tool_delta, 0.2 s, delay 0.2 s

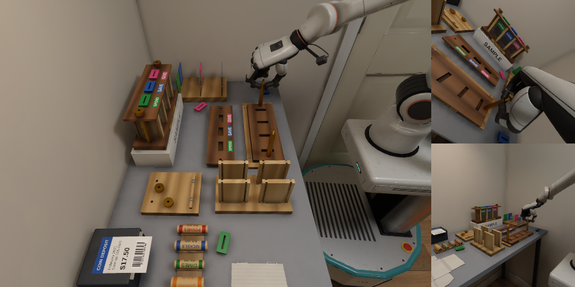R 154 516 756, -9 98 19, -100 -9 -2, 1, tips 24 49 154, 26 78 157, 9 64 89, -14 61 79, -31 59 72. Base. Camera 620, -2 73 68, 100 3 0

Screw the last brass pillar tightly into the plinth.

R500498501504498521499t502511495i502489494m500500500r500500500l501500500 B500500500
